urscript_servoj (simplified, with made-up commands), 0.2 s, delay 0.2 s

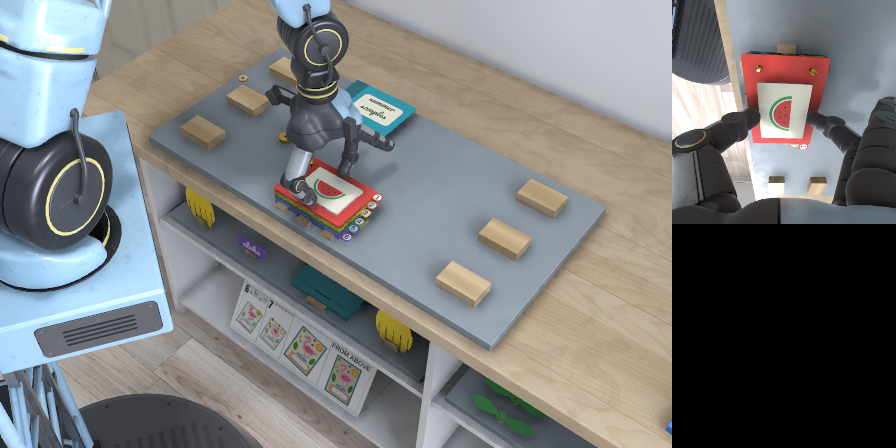R joints -44 28 -20 138 23 15 -28, 460 172 68, 5 -5 -100, 84 53 2, 61, tips 0 -44 168, 30 121 161, 0 41 171, -30 123 158. Torso joints 510. Camera 183 -741 973, 21 66 -72, 95 -31 0
servoj([-0.7608, 0.4922, -0.3520, 2.4029, 0.3950, 0.2671, -0.4953])
rq_move(152)
set_thumb([0.000, -0.044, 0.168])
set_index([0.030, 0.121, 0.161])
set_middle([0.000, 0.041, 0.171])
set_ring([-0.030, 0.123, 0.158])
set_torso([0.510])

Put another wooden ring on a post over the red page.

servoj([-0.8353, 0.4655, -0.3474, 2.3778, 0.3291, 0.3045, -0.5077])
rq_move(195)
set_thumb([0.000, -0.031, 0.158])
set_index([0.030, 0.125, 0.157])
set_middle([0.000, 0.026, 0.160])
set_ring([-0.030, 0.124, 0.157])
